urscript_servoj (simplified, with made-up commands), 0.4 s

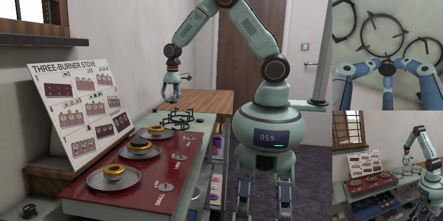R joints 96 30 109 10 41 -98, -64 -477 153, -1 -1 -100, 100 -9 -1, 27, tips 0 -22 146, 18 10 146, -19 11 146. Torso joints 285. Base. Camera 1237 -171 408, -94 -25 -23, -25 97 0
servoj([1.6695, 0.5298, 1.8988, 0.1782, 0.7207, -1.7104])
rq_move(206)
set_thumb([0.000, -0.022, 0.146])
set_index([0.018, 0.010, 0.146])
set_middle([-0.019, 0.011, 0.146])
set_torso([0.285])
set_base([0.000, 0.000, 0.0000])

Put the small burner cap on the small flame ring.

servoj([1.5065, 0.4765, 1.8931, 0.1788, 0.7626, -1.5430])
rq_move(233)
set_thumb([0.000, -0.010, 0.141])
set_index([0.003, 0.002, 0.139])
set_middle([-0.005, 0.001, 0.139])
